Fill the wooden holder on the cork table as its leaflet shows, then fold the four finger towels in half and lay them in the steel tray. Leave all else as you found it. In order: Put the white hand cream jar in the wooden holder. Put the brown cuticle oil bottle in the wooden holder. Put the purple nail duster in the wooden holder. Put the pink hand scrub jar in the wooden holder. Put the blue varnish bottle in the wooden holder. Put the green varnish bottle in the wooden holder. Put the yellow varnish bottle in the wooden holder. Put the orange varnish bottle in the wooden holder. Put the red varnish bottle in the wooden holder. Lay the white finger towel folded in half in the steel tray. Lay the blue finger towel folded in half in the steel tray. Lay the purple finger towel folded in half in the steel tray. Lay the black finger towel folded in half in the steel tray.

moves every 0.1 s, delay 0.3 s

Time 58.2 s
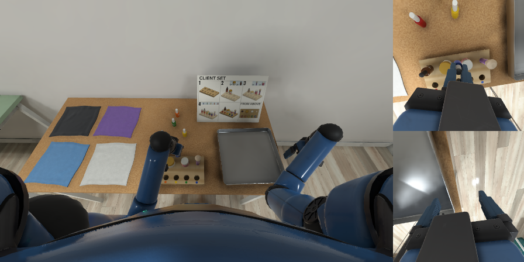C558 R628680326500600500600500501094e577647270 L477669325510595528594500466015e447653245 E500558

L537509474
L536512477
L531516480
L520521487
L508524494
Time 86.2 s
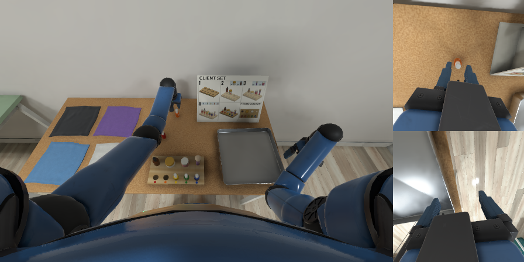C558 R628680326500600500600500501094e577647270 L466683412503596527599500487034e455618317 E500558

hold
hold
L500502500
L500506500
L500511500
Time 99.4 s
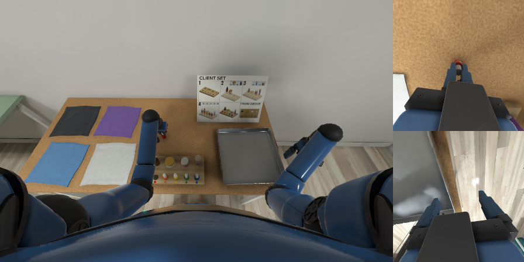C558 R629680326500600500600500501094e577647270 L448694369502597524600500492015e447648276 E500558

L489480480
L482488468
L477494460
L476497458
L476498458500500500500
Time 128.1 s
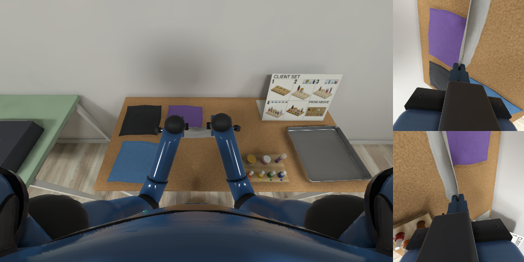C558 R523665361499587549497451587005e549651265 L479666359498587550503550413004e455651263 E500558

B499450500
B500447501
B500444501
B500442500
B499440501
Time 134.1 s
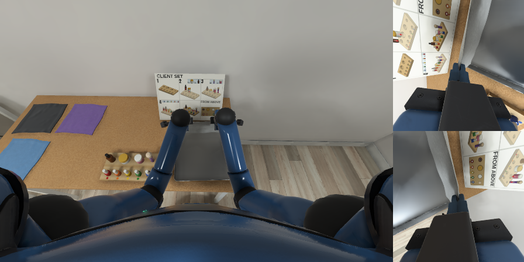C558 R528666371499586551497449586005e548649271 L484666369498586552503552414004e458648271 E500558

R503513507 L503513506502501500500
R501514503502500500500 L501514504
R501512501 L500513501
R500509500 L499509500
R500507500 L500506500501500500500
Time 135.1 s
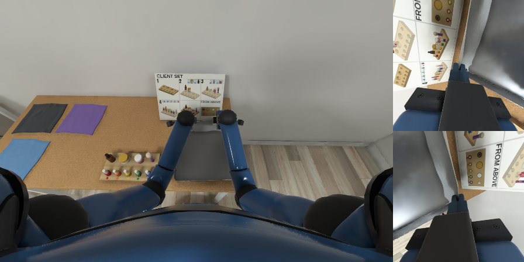C558 R532676378498584555497445584005e550649271 L488676377499584554502554416004e459648274 E500558

R500512487503500500500 L500512487504500500500
R501513486503500500500 L500512486504500500500
R501512486504500500500 L500512485503500501500
R501511486504500500500 L500512485503500501500
R501512485503500500500 L501511486504500500500
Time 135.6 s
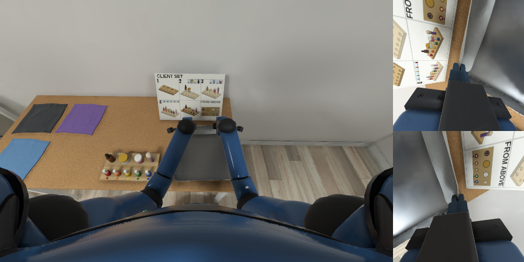C558 R532682372498581558497441581005e552652261 L488682371498581559503559419004e456651264 E500558

R500512485503500500500 L501511486504500500500
R500512486503500500500 L500512486503500500500
R500512486503500501500 L500512486503500500500
R500512486503500501500 L500512486503500500500
R501512486504500500500 L500513486503500500500
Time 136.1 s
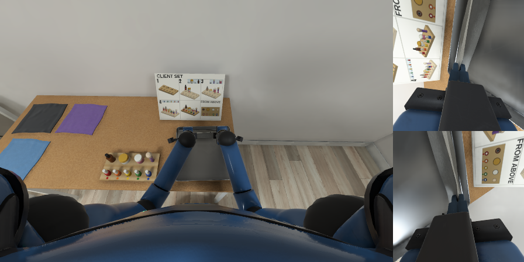C558 R533688365498578563497437578005e554653252 L489688364498577563502563423004e453652257 E500558

R501513486504500500500 L500513486503500500500
R500513486503500500500 L500513486503500500500
R500512486503500500500 L500512486503500500500
R500510488 L500510488503500500500
R501509490502500500500 L500509490502500500500
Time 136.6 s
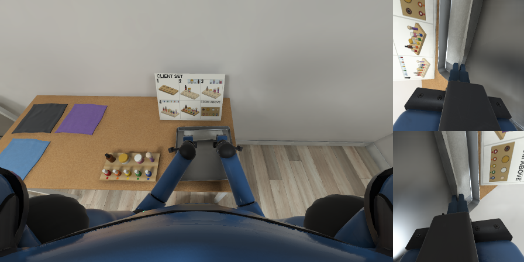C558 R533695358497574568498432574005e557653241 L489695356498574567503567426004e449653248 E500558

R501506493 L500506494502500500500
R500504496501500500500 L500504496
hold
hold
hold
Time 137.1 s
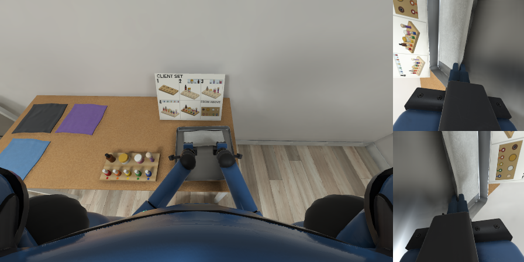C558 R533700352497571570498430571005e559652235 L489700351498571571502571429004e445653243 E500558

R500500500500500500519 L500500500500500500519
hold
hold
hold
hold
hold
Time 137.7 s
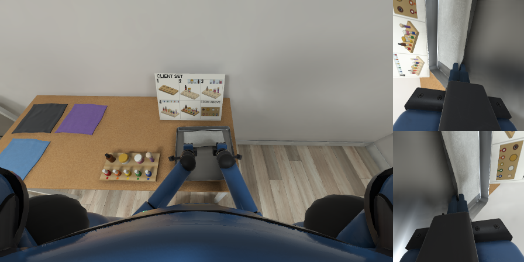C558 R533701352497571571498429571009e559652234 L489701350498571571502571429004e445653243 E500558

hold
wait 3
R501496493 L500496493
R501492486 L500492486
R500489484 L501489484499500500500
R500488486498500499500 L500488486498500500500
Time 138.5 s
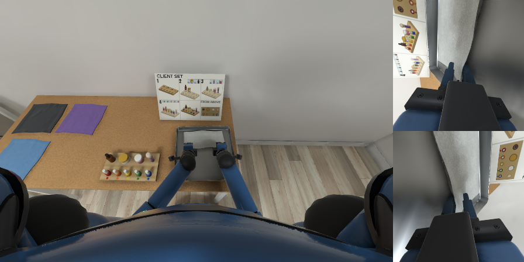C558 R533701352497571571498429571024e559652234 L489701350498571571502571429023e445653243 E500558

R501486489496500499500 L500486490497500500500
R500484493495500500500 L500485493495500500500
R500484495494500500500 L500484495494500500500
R499483496493500500507 L499482496493500500507
R493480498491500500500 L494479499491501500500
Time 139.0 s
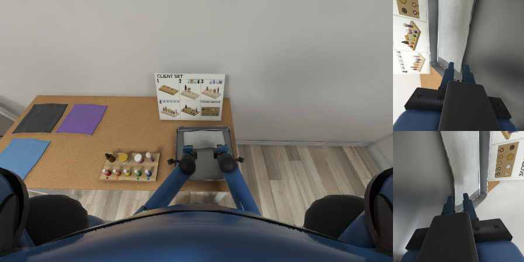C558 R533695345498573569497431573024e561651229 L489695343498573569502569427023e442652239 E500558

R487477501488501500513 L488477502488501500513
R485477503487501500500 L485477504487501500500
R485477503488501500519 L485478505488501500512
R485477502488501500500 L485478504488501500500
R485477502488501500504 L486478503488501500504
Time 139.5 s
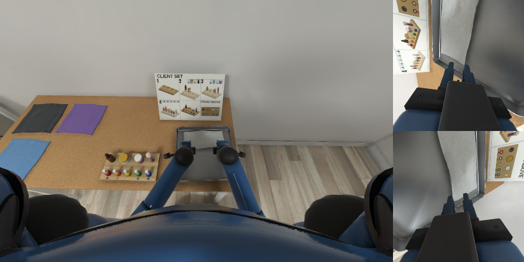C558 R531684343498583556498444582025e559652236 L487684342499583556502556417031e445653243 E500558

R487480502489501500500 L488480503490500500500
R490484501491501500500 L490484502492500501500
R493489501494501500500 L493489501494500501500
R496493500496500500500 L495493501496500500500
R498496500498500500500
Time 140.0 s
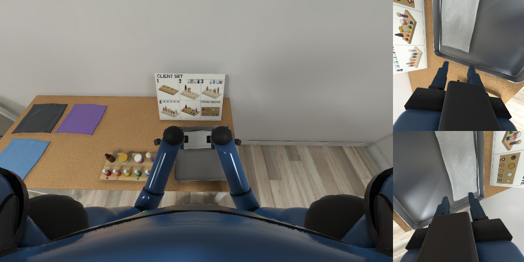C558 R522671344499593536499464593048e550652258 L478671343500593536501536407047e452652257 E500558

L500499500
hold
hold
R500500500
B500502500
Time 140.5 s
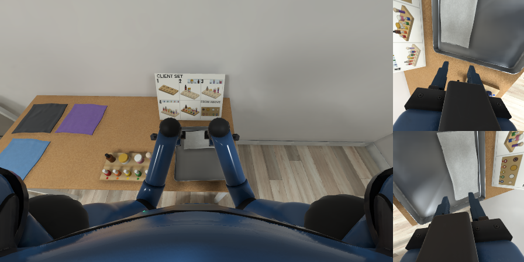C558 R521669344500595531500469595048e549651261 L477669344500595531500531405047e452652260 E500558

B500505500
B500509500
B500513500
B500517500
B500520500
B500523500
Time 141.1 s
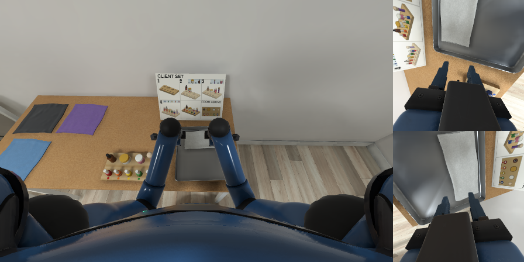C558 R520669344500595531500469595048e548651261 L476669344500595531500531405047e452652260 E500558

B500526500
B499530500
B499533500
B500536499
B500539499
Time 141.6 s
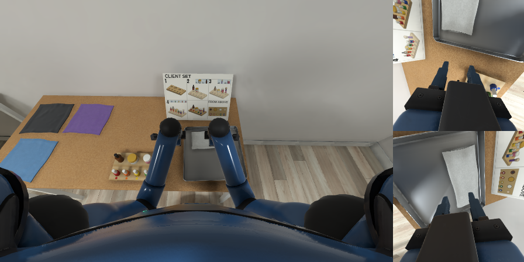C558 R521669344500595531500469595048e546651261 L477669344500595531500531405047e450652259 E500558

B500542500
B500545500
B500548500
B499550500
B499552500
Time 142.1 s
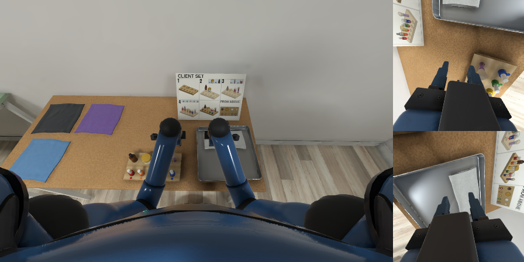C558 R521669344500595531500469595048e548651261 L477669344500595531500531405047e452652260 E500558

B500554499
B500556499
B500558500
B499559500
B500560500
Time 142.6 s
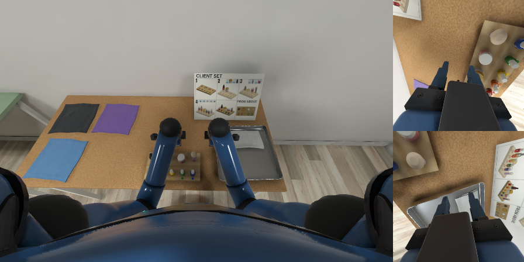C558 R521669344500595531500469595048e549652261 L477669344500595531500531405047e452652260 E500558

B500562500
B500563499
B499564499
B499564500
B499565500
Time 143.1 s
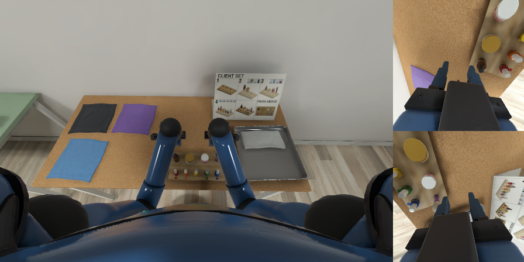C558 R521669344500595531500469595048e548651261 L477669344500595531500531405047e452652260 E500558

B500565500
B500565499
B500564499
B499563500
B499563500
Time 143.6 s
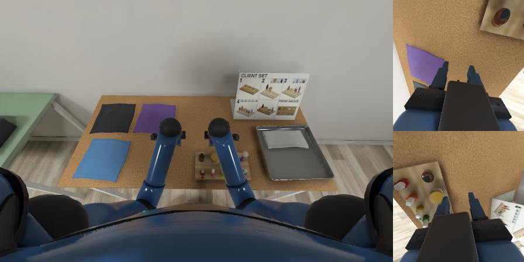C558 R521669344500595531500469595048e545651261 L477669344500595531500531405047e449652260 E500558

B499562500
B500561500
B500560500
B500559499
B499556499
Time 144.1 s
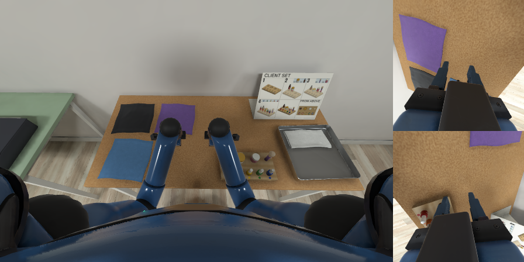C558 R521669344500595531500469595048e549651261 L477669344500595531500531405047e452652260 E500558

B499554500
B500552500
B500550499
B500548499
B500546500
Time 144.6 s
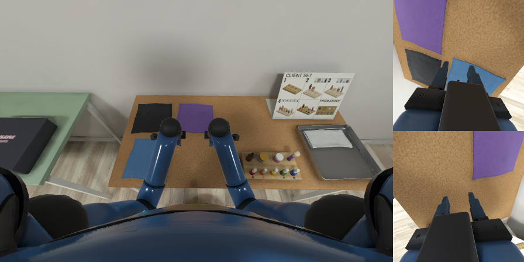C558 R521669344500595531500469595048e549651261 L477669344500595531500531405047e453652259 E500558

B500543500
B499539500
B499536500
B500534500
L501499500 B500531500
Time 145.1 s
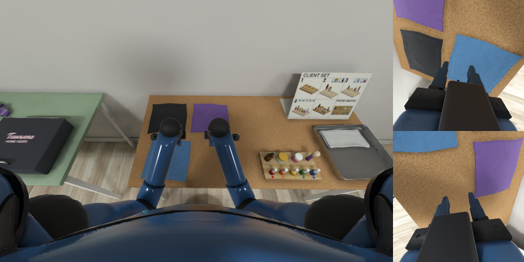C558 R521669344500595531500469595048e549651261 L477669344500595531500531405047e453652259 E500558

B500527500
B500523500
B500520500
B500517500
B500513500
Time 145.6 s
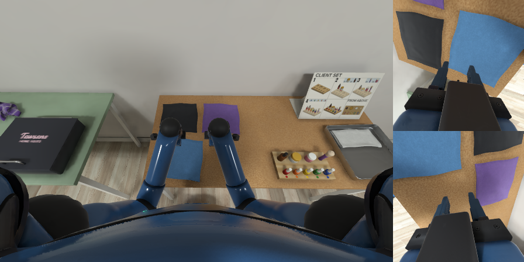C558 R521669344500595531500469595048e549651261 L477669344500595531500531405047e453652260 E500558

B500509500
B500506500
hold
hold
hold
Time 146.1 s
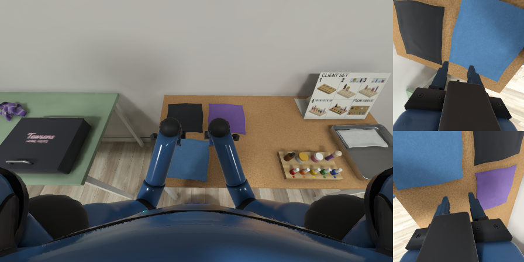C558 R521669344500595531500469595048e549651261 L477669344500595531500531405047e453652260 E500558

R498504497498500500500 L498504498498500500500
R495510495496501500500 L495510496496501500500
R491516492494502500500 L491517494494502500500
R488521489492502500500 L488522492492502500500
R487526486491502501500 L487526490490502501500
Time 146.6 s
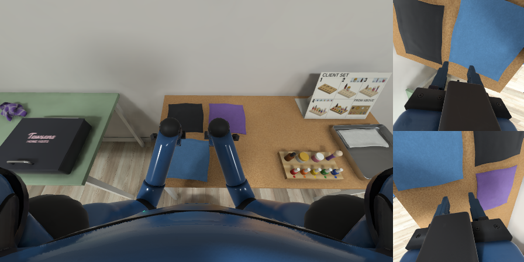C558 R520670343500595530500470595048e548651261 L476670344500595530500530405047e452652260 E500558

R486529485490502501500 L486529489489502501500
R485530484489502501500 L485530488489503501500
R485530485489503501500 L485530488490503501500
R487531488491502500500 L488531491491502500500
R491532492494501500500 L491532494494501500500
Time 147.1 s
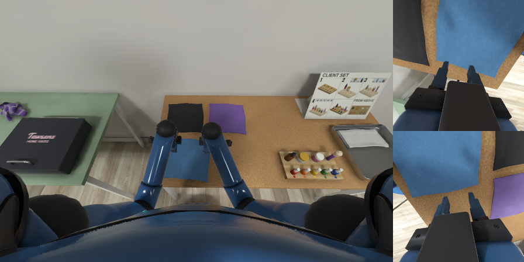C558 R513684336500599513504487599048e547651261 L469684338500599512496512401047e450652258 E500558

R496529495496501501500 L495528497497501500500
R499523497 L499523498
R500516499 L501516499
R500511500 L500510500
R500505500 L500504500
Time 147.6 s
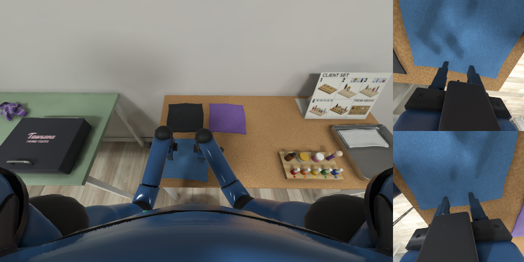C558 R509700331500600500507500600048e547651262 L465700334500600500492500400047e450652257 E500558

L500501500
hold
hold
hold
R500501500 L500501500
